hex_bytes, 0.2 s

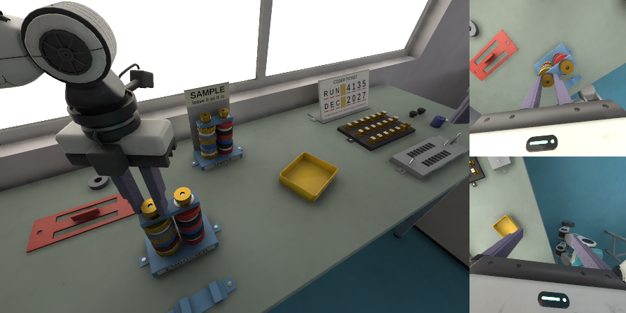R 346 156 201, 0 100 0, 5 0 -100, 128. L -150 307 216, 0 100 0, 100 0 -4, 31. Base. Head -4 41. Camera 1328, 0 66 75, 100 0 0

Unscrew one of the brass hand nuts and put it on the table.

8008008008008008000008018047FF801800274D81800800800800800
